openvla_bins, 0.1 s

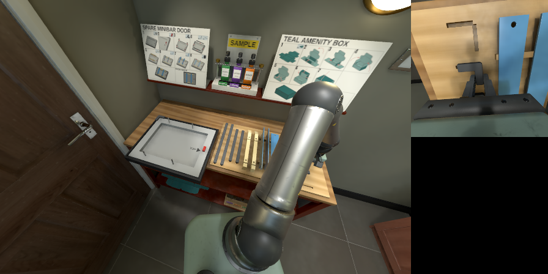R 524 154 756, 0 66 76, -95 -23 20, 16. Base. Camera 697, 0 -66 -75

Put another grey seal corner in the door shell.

128 126 126 128 128 128 0 128 128 128
